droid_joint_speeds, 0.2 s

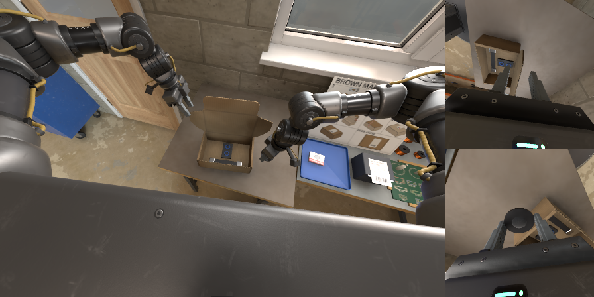R joints 83 25 -112 117 -64 -22 129, 427 -147 117, 10 10 -99, -75 66 0, 57. L joints 92 38 -100 98 -65 9 60, 538 205 230, -1 -31 -95, 100 -2 0, 39. Torso joints 819. Base. Camera 114 8 726, 46 6 -89, 13 -99 0

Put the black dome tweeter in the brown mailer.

[-0.07, -0.68, 0.16, -0.48, -0.15, 0.12, 0.27, 0.57, 0.00, -0.01, 0.00, -0.01, 0.00, 0.00, 0.00, 0.64, 0.000, 0.000, 0.000, 0.00]
